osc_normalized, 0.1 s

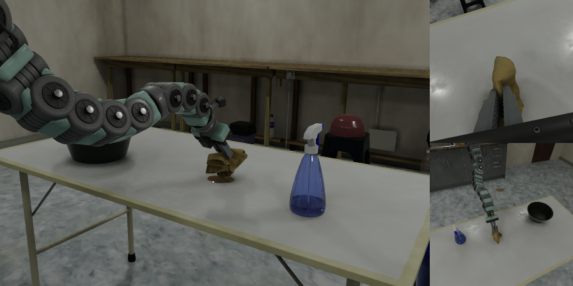R 850 -55 92, 70 -1 -72, -4 -100 -2, 9. Camera -207 -721 453, 80 54 -25, 56 -83 1

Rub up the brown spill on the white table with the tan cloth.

[0.031, 0.036, -0.095, 0.000, 0.000, 0.000, 0.92]
